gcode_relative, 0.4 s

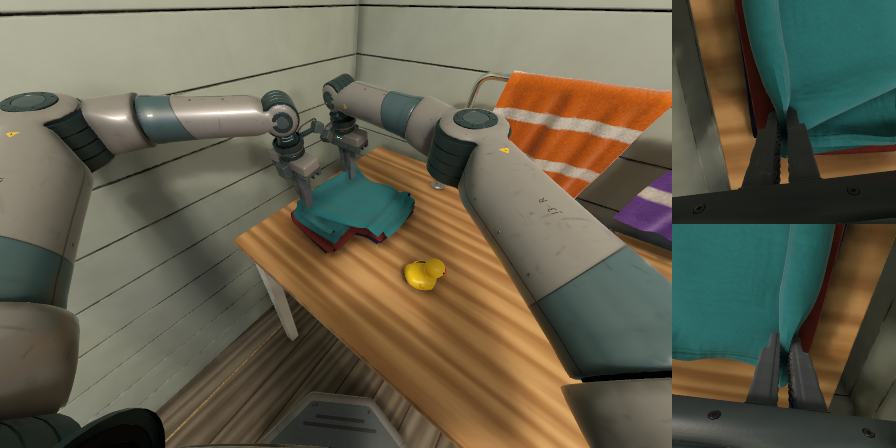R 796 20 67, 16 -13 -98, 59 81 0, 9. L 636 137 67, 14 -10 -99, -59 -81 0, 8. Base. Head 5 45. Camera 138 9 486, 70 6 -71, 9 -100 0

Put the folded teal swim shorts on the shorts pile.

T1 G91 G1 X4.2 Y6.1 Z-8.1 A0.0 B0.0 C0.0 S5.7
T2 G91 G1 X3.7 Y6.3 Z-8.5 A0.0 B0.0 C0.0 S5.2
